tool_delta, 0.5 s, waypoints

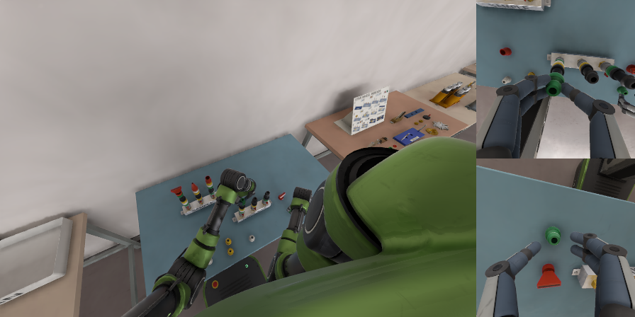R 331 928 345, -10 99 -8, -74 -13 -66, 45, tips 0 -32 145, 12 31 146, -12 31 146. L 24 745 316, -9 99 -5, 89 11 44, 14, tips 0 15 143, 12 -15 145, -12 -16 145. Base. Camera 1789, 0 79 61, 100 0 0

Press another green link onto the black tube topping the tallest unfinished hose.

R499498501500500500499t500500500i500500500m500501500 L500499499500499500486t500464475i500530485m500532484 B500500500
